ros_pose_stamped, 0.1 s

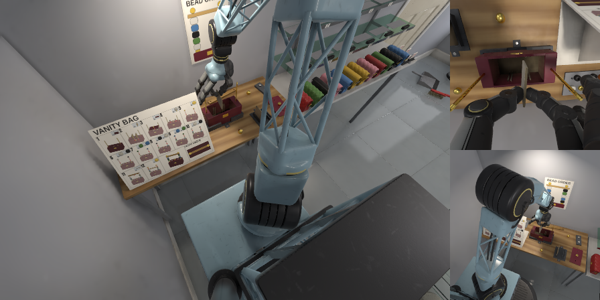R 608 -135 184, 8 5 -100, 11 99 6, 0, tips 0 -13 175, 30 100 174, 0 8 178, -30 100 174. Camera -1 170 799, 44 -25 -86, -49 -87 0
pose: {position: {x: 0.6084, y: -0.1353, z: 0.1843}, orientation: {x: 0.055, y: 0.997, z: 0.030, w: 0.038}}
gripper: {position: 0.0000}
thumb: {thumb_x: 0.0000, thumb_y: -0.0125, thumb_z: 0.1751}
index: {index_x: 0.0303, index_y: 0.1002, index_z: 0.1742}
middle: {middle_x: 0.0000, middle_y: 0.0083, middle_z: 0.1776}
ring: {ring_x: -0.0303, ring_y: 0.1002, ring_z: 0.1742}

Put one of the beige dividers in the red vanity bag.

pose: {position: {x: 0.6139, y: -0.1297, z: 0.1854}, orientation: {x: 0.037, y: 0.998, z: 0.035, w: 0.042}}
thumb: {thumb_x: 0.0000, thumb_y: 0.0045, thumb_z: 0.1670}
index: {index_x: 0.0303, index_y: 0.0978, index_z: 0.1750}
middle: {middle_x: 0.0000, middle_y: -0.0192, middle_z: 0.1626}
ring: {ring_x: -0.0303, ring_y: 0.0977, ring_z: 0.1750}
